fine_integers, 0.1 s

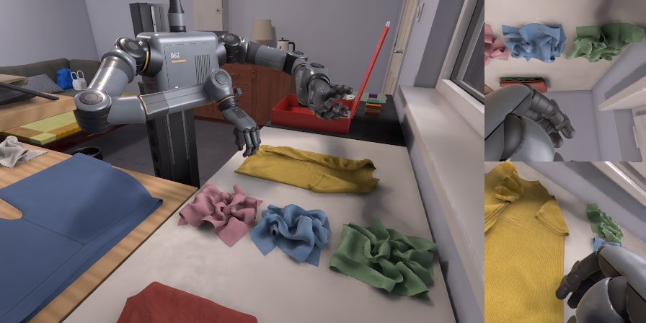R 483 -45 838, -1 0 -100, 100 9 0, 29, tips 16 24 123, 26 69 125, 6 69 124, -15 70 121. L 743 34 1033, 83 -39 39, -6 63 77, 26, tips 16 -26 124, 25 -68 124, 6 -68 124, -14 -68 121. Base. Camera 1045 -570 1199, -66 59 -47, 67 74 0
48348,-4502,83818,-21110,-23174,0,2922,1626,2368,12346,2555,6935,12485,560,6945,12449,-1465,7003,12072,74255,3421,103313,7789,8911,4903,2607,1644,-2564,12360,2546,-6824,12432,560,-6818,12442,-1450,-6849,12122,0,0,0

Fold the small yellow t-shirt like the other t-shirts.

48351,-4518,83819,-21112,-23176,-5,2949,1633,2344,12348,2528,6944,12482,560,6875,12445,-1438,6924,12046,75437,6827,101563,6221,12081,4552,2637,1652,-2620,12364,2528,-6830,12430,560,-6841,12440,-1434,-6872,12119,-1,0,-4
